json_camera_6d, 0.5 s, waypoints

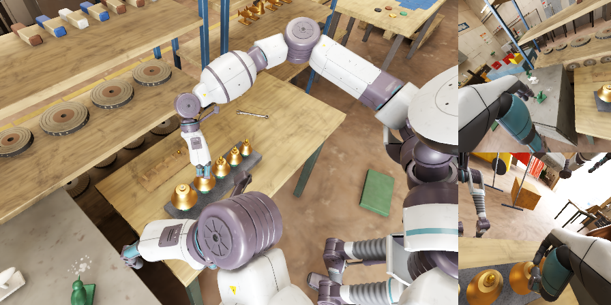R -94 68 1017, -1 62 78, 22 76 -61, 0, tips 24 42 133, 28 70 136, 9 56 79. L -105 207 545, -3 63 78, 99 10 -4, 119, tips 21 14 152, 30 -130 154, 6 -130 154. Base. Camera 992, 3 -64 -77
{"right": {"position": [-0.094, 0.068, 1.017], "rotation": [0.976, -0.164, 0.140, 0.216, 0.765, -0.607], "gripper": 0.000, "thumb": [0.024, 0.042, 0.133], "index": [0.028, 0.070, 0.136], "middle": [0.009, 0.056, 0.079]}, "left": {"position": [-0.105, 0.207, 0.545], "rotation": [0.101, -0.772, 0.628, 0.995, 0.095, -0.042], "gripper": 0.119, "thumb": [0.021, 0.014, 0.152], "index": [0.030, -0.130, 0.154], "middle": [0.006, -0.130, 0.154]}, "base": [0.000, 0.000, 0.000]}

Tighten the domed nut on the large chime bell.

{"right": {"position": [-0.095, 0.068, 1.018], "rotation": [0.789, 0.482, -0.382, -0.614, 0.596, -0.516], "gripper": 0.000, "thumb": [0.025, 0.051, 0.130], "index": [0.029, 0.061, 0.131], "middle": [0.009, 0.056, 0.079]}, "left": {"position": [-0.105, 0.207, 0.545], "rotation": [0.100, -0.771, 0.629, 0.995, 0.095, -0.042], "gripper": 0.119, "thumb": [0.021, 0.014, 0.152], "index": [0.030, -0.130, 0.154], "middle": [0.006, -0.130, 0.154]}, "base": [0.000, 0.000, 0.000]}
